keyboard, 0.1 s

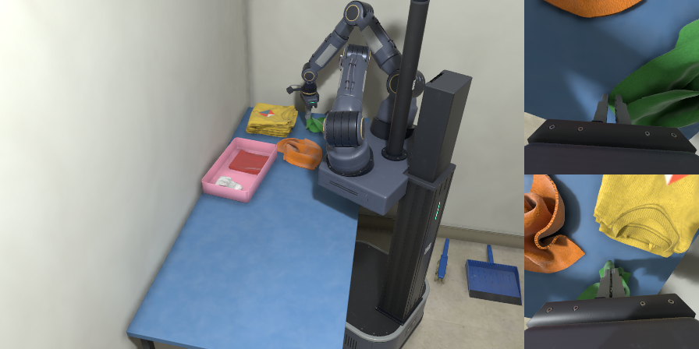R 175 1075 1858, -1 100 5, -22 -5 97, 2. L 335 1146 1773, -1 100 5, -20 -5 98, 12. Base. Camera 1159, -2 60 80, 100 3 0

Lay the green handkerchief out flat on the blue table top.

R> x2 L> a1 w1 x6
